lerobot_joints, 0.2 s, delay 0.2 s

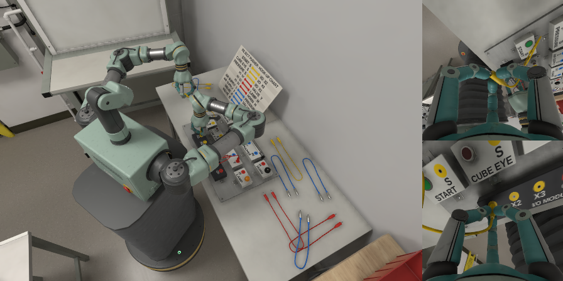R joints 90 20 -98 114 -124 99 59, 409 -38 63, 1 0 -100, -100 -9 -1, 6, tips 0 -11 145, 9 5 144, -10 5 144. L joints 93 33 -86 89 -108 113 -12, 495 127 166, -21 -20 -96, 84 -55 -7, 12, tips 0 16 131, 12 -7 131, -11 -6 131. Torso joints 330. Base. Camera -170 -502 1044, 47 32 -82, 57 -82 0
{"right_j1.pos": 90.0, "right_j2.pos": 20.3, "right_j3.pos": -98.0, "right_j4.pos": 114.3, "right_j5.pos": -124.4, "right_j6.pos": 99.3, "right_j7.pos": 58.5, "right_grip.pos": 4, "right_thumb_x.pos": 0.0, "right_thumb_y.pos": -11.0, "right_thumb_z.pos": 145.0, "right_index_x.pos": 9.3, "right_index_y.pos": 4.9, "right_index_z.pos": 144.2, "right_middle_x.pos": -9.6, "right_middle_y.pos": 5.3, "right_middle_z.pos": 144.0, "left_j1.pos": 93.4, "left_j2.pos": 32.6, "left_j3.pos": -85.6, "left_j4.pos": 89.3, "left_j5.pos": -108.4, "left_j6.pos": 113.5, "left_j7.pos": -11.7, "left_grip.pos": 8, "left_thumb_x.pos": 0.0, "left_thumb_y.pos": 15.5, "left_thumb_z.pos": 131.2, "left_index_x.pos": 11.7, "left_index_y.pos": -7.1, "left_index_z.pos": 131.2, "left_middle_x.pos": -11.0, "left_middle_y.pos": -6.3, "left_middle_z.pos": 131.4, "t1.pos": 330.1, "forward.pos": 0.0, "left.pos": 0.0, "turn_left.pos": 0.0}

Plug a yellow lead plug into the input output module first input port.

{"right_j1.pos": 88.8, "right_j2.pos": 20.3, "right_j3.pos": -98.8, "right_j4.pos": 113.6, "right_j5.pos": -125.1, "right_j6.pos": 98.4, "right_j7.pos": 58.5, "right_grip.pos": 15, "right_thumb_x.pos": 0.0, "right_thumb_y.pos": 13.0, "right_thumb_z.pos": 128.9, "right_index_x.pos": -19.6, "right_index_y.pos": -11.2, "right_index_z.pos": 120.1, "right_middle_x.pos": 18.5, "right_middle_y.pos": -10.8, "right_middle_z.pos": 120.8, "left_j1.pos": 93.4, "left_j2.pos": 32.5, "left_j3.pos": -85.7, "left_j4.pos": 88.9, "left_j5.pos": -108.4, "left_j6.pos": 113.5, "left_j7.pos": -12.0, "left_grip.pos": 0, "left_thumb_x.pos": 0.0, "left_thumb_y.pos": 7.9, "left_thumb_z.pos": 126.3, "left_index_x.pos": 9.8, "left_index_y.pos": -1.9, "left_index_z.pos": 128.6, "left_middle_x.pos": -11.1, "left_middle_y.pos": -2.2, "left_middle_z.pos": 130.7, "t1.pos": 329.7, "forward.pos": 0.0, "left.pos": 0.1, "turn_left.pos": 0.0}
